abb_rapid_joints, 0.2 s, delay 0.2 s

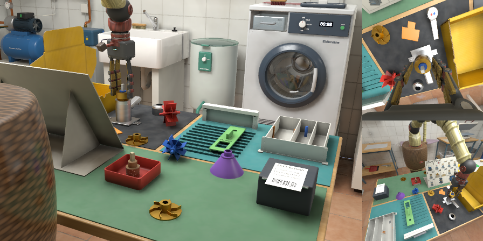R joints 3 59 19 50 0 51 26, 811 -35 116, 1 -1 -100, 47 88 0, 58. Torso joints 367. Base. Camera -450 -507 491, 92 19 -34, 21 -98 2
MoveAbsJ [2.5,58.7,18.8,50.4,-0.4,51.0,25.8], vmax, fine, tool0;
g_MoveTo 57.5;
Set_torso [367.3];
Set_base [0.0,0.0,0.0];

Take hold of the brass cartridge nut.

MoveAbsJ [2.5,58.6,18.8,50.5,-0.4,50.7,-31.2], vmax, fine, tool0;
Set_base [0.0,0.1,0.0];
